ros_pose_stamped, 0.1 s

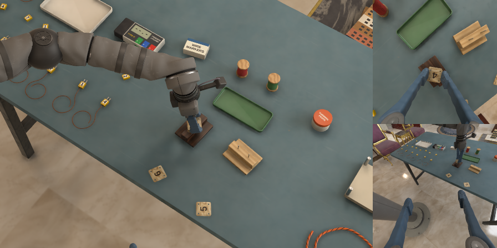R 365 -210 267, 25 70 -67, 96 -29 6, 124. L 732 125 56, 16 -5 -99, -31 -95 0, 34. Camera 366 -640 1575, 20 44 -88, 92 -39 1
right_pose: {position: {x: 0.3652, y: -0.2102, z: 0.2666}, orientation: {x: -0.726, y: -0.553, z: -0.342, w: 0.222}}
right_gripper: {position: 0.1240}
left_pose: {position: {x: 0.7320, y: 0.1248, z: 0.0555}, orientation: {x: 0.984, y: -0.156, z: 0.081, w: 0.013}}
left_gripper: {position: 0.0337}

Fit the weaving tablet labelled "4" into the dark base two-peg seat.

left_pose: {position: {x: 0.7320, y: 0.1248, z: 0.0505}, orientation: {x: 0.984, y: -0.155, z: 0.081, w: 0.013}}
left_gripper: {position: 0.0287}
